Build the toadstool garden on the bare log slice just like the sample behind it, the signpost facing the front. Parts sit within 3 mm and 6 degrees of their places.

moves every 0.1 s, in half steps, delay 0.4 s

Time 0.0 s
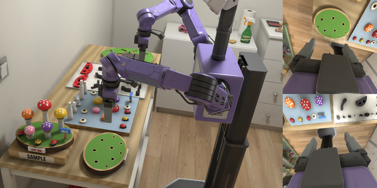C531 R513677633500600500506500600094e565621699 L482685517500600500506500600094e557626479

hold
R500494500 L500494500
R500482500e500482500 L500482500e500482500
R500464500e500464500 L500464500e500464500
R500446500e500448500 L500444500e500446500
R502432500e502440498 L502432500e502438502
R502432500e502440498 L502432500e502438502
R500436500e502440498 L500438500e502440502
R500444500e500444500 L500444500e500444500
R500446500e500444500 L500446500e500446500
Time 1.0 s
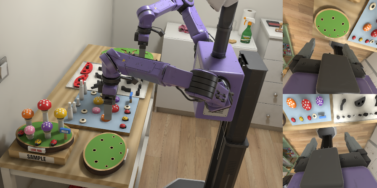C531 R513673633500600500506500600094e565616699 L482680517500600500506500600094e557621479

R500454500e498448502 L500454500e498448498
R500468500e498458502 L500468500e498460498
Re498476502
hold
hold
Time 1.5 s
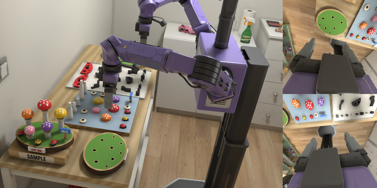C531 R513660633500600500506500600094e565605698 L482667517500600500506500600094e557609479

hold
hold
hold
B500500498
B500500491
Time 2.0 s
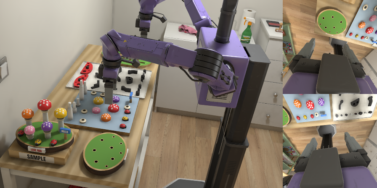C531 R513656633500600500506500600094e565599699 L482664517500600500506500600094e557604479

B499500478
L500500502 B498500463
R501500504 L501498506 B498500449
L501498506 B497500437
R503500505 L501498506 B497500428
L499500504 B496500422
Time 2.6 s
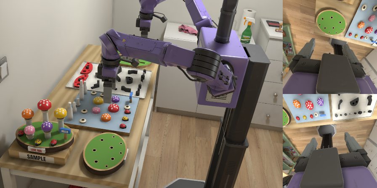C531 R514656635500600500508500600094e568599700 L481663519500600500508500600094e555604480

B497500419
R502498500 B496500418
B497500420
B497500425
B497500433
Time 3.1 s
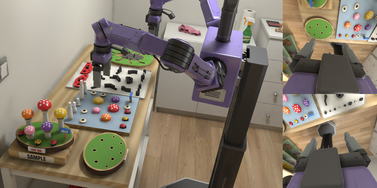C531 R527656655500600500529500596094e594599706 L470663549500600500529500596094e534604495

B497500443
B498500455
B499500469
R496500497 L499500496 B499500485
L497500493
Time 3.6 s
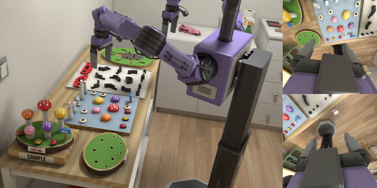C531 R549656674500600500553500585094e627599706 L466663588500600500553500585094e513604518

hold
L499500496
hold
hold
L509516493500498500500
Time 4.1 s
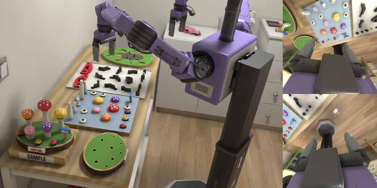C531 R558656679500600500561500579094e638599704 L467663601500600500561500579094e507604527

L517534483500494500494
L528564464500488500500
L538588454500484500484e502540441
L548606443500478500500e504552432
L553616440500474500487e502566427
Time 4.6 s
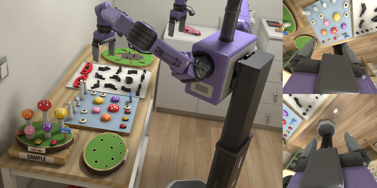C531 R558656679500600500561500579094e638599704 L467664600500600500561500579094e507604527

L555620439500470500500e501594421
L557622439500466500488e500628417
L557622439500466500500e506662418
L555622439500466500490e520680420
L554620436500466500500
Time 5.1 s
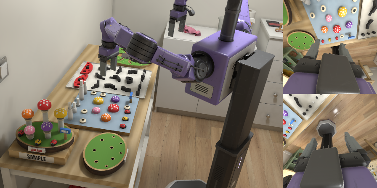C531 R558656679500600500561500579094e638599704 L474681591500600500551500586065e508612515

L554618436500466500495
L553614440500470500500
L550608444500476500500
L540588454498482500500
L530566465
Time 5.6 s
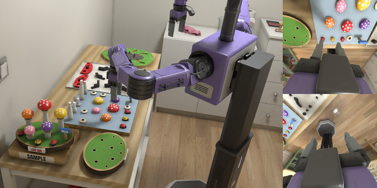C531 R558656679500600500561500579094e638599704 L485705579500600500530500595043e510643499

L516538478498494500500
hold
hold
hold
hold
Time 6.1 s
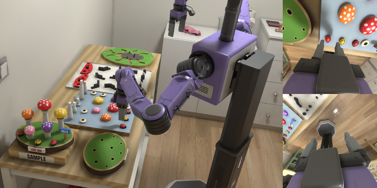C531 R558656679500600500561500579094e638599704 L495725568500600500514500599038e527668491

L500510502
L498524502
L498540502e503516505
L498548500e506518503
L498544500
L500534500
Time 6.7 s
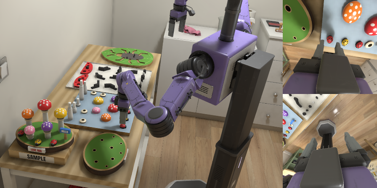C531 R558656679500600500561500579094e638599704 L495728567500600500513500599038e529670490

L500520500
hold
hold
L500500500500500500462
hold
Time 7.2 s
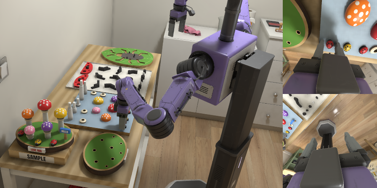C531 R558656679500600500561500579094e638599704 L495736567500600500513500599038e529672491

hold
hold
L500496500
L500482500
L500464498
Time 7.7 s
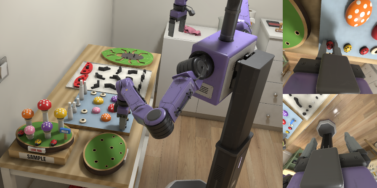C531 R558656679500600500561500579094e638599704 L495737567500600500513500599023e529672491

L499444492e512496492
L497436479
L494438452
L488450419500502500500
L483468389e609538478
L480486369e620542484
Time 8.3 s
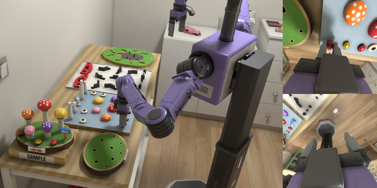C531 R558656679500600500561500579094e638599704 L495731567500600500513500599023e529671490

L478500358e613536491
L477510354e597510488
L477514354e578480483
L474518356e561454476
L474520356e545440473
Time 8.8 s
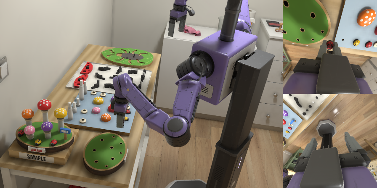C531 R558656679500600500561500579094e638599704 L492723549500600501514499599023e545677487

L474520357e532440477
L475518364e525456484
L475516374e514462488
L481514397e507474493
L487512425e503486496
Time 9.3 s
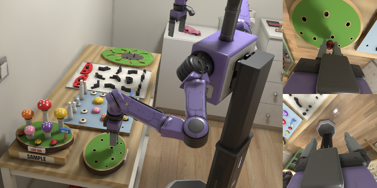C531 R558656679500600500561500579094e638599704 L487726520501600501514499599023e561674483

L491506456
hold
L499500494
hold
hold
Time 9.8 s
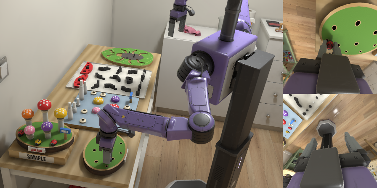C531 R558656679500600500561500579094e638599704 L483729498500600501514499599023e564666481

L500508502
L500514502
L500520502
L500522500
L500522500
L502522500e496498499
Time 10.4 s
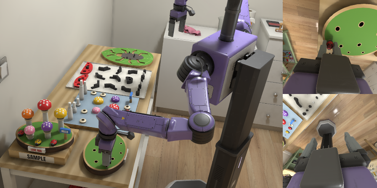C531 R558656679500600500561500579094e638599704 L483730497500600500514500599023e564666481

Le498494498
L500508500
hold
hold
hold
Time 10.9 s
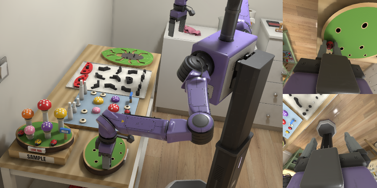C531 R558656679500600500561500579094e638599704 L483734497500600500514500599023e564667481

L500502500500500500512
hold
hold
hold
L500496500
L500480500
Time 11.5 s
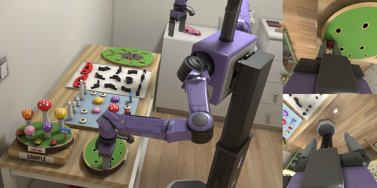C531 R558656679500600500561500579094e638599704 L483735497500600500514500599024e564666480

L501462504
L503446517
L506440536e501476494
L513448567e495478495
L517460598e487482496
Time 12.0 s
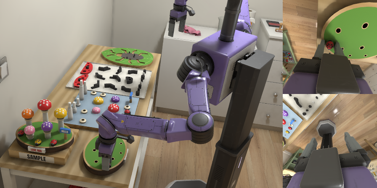C531 R558656679500600500561500579094e638599704 L483734497500600500514500599035e564666480

L521478623e472480495
L523490636e458484497
L524500642e443484498
L526506643e428486504
L526510644e413482507
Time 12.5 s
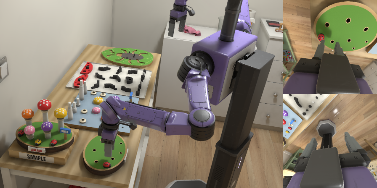C531 R558656679500600500561500579094e638599704 L485724508500600500514500599035e564662479

L526512644502500500503e400486517
L524512642
L524512642
L524512642
L524512642
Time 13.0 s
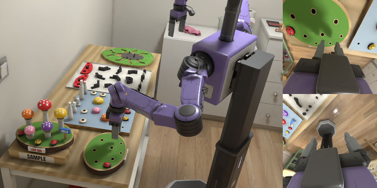C531 R558656679500600500561500579094e638599704 L489724536500600499514501599035e552658479

L523512638
L520510629
L518508607
L513506579
L506504546
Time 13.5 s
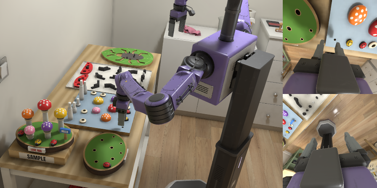C531 R558656679500600500561500579094e638599704 L494727565500600500514500599038e527653487

hold
hold
L500500500
hold
hold
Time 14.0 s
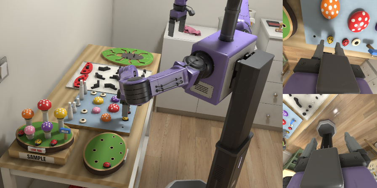C531 R558656679500600500561500579094e638599704 L497728582500600500514500599038e507647503

L500510500
L498522498
L498536498
L498544498
L500542500
L500534500
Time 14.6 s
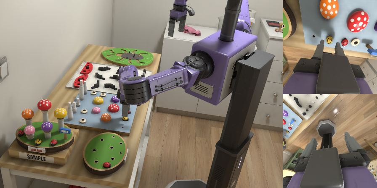C531 R558656679500600500561500579094e638599704 L497728583500600500514500599038e506647503

L500520500500500500500
hold
hold
L500500500500500500462
hold
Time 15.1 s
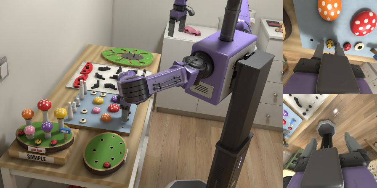C531 R558656679500600500561500579094e638599704 L497736582500600500514500599038e504647506

hold
hold
L500496500
L500480500
L500460498
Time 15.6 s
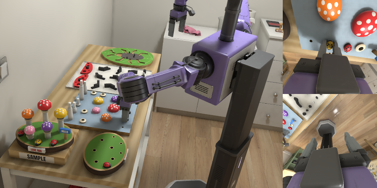C531 R558656679500600500561500579094e638599704 L497737582500600500514500599023e504647506

L500442490
L499436473
L498442441
L498458408
L497478378
L496494359e654544409
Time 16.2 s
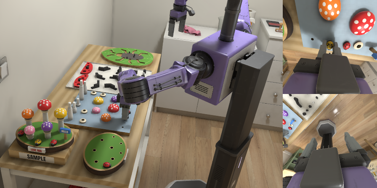C531 R558656679500600500561500579094e638599704 L497732582500600500514500599023e506647504

L497506351e663540425
L498512347e664532443
L498516347e659528461
L498518347e648520475
L499520352e630518490
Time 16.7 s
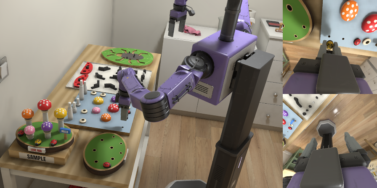C531 R558656679500600500561500579094e638599704 L496724565500600501514499599023e526654487

L502520360
L502518385e577498501
L501514415e547482498
L501508449e521478497
hold
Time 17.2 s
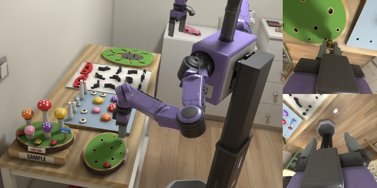C531 R558656679500600500561500579094e638599704 L496727535500600501514499599023e557660479

hold
hold
hold
L500506500500502500500
L500514500e492492499
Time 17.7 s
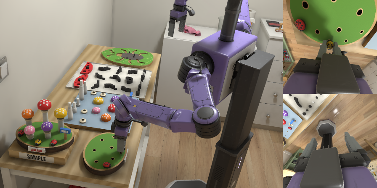C531 R558656679500600500561500579094e638599704 L496730519500600500514500599023e568658479

L500520500e490484496
L500522500e487478496
L500522500e488488498
L500520500e490498500
L500514500
hold
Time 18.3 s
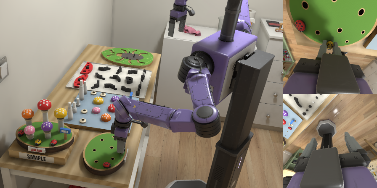C531 R558656679500600500561500579094e638599704 L496731518500600500515500599023e567657479

hold
hold
L500502500500500500512
hold
hold
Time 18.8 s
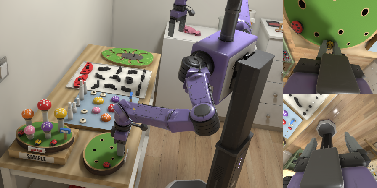C531 R558656679500600500561500579094e638599704 L496735518500600500515500599023e566656478

hold
L500496500
L500478500500502500500
L502460502500504500500
L501444518500512500500
L499442538500520500500
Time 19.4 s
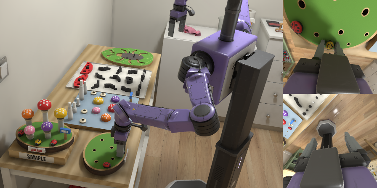C531 R558656679500600500561500579094e638599704 L496735518500600500515500599035e566656478

L499452565500532500500
L499466585500542500500e447496499
L500482595500548500500e431500502
L500492595500550500503e424504505
L501498589500550500500e419502510
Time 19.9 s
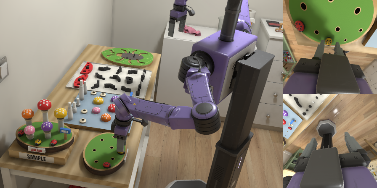C531 R558656679500600500561500579094e638599704 L496728520500600500520500598035e566653478

L503502586500552500500e421502513
L504504582500552500500e422502515
L504504580500552500500
L504504580500552500500
L505506578500552500504
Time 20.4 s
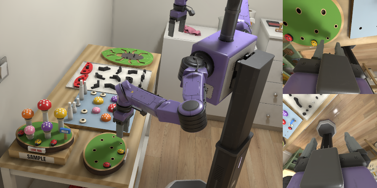C531 R558656679500600500561500579094e638599704 L496723538500600500549500587038e553653479

L505506578500550500500
L505506576502550500504
L505506578502550500500
L505506578502552500500
L506506580500552500500
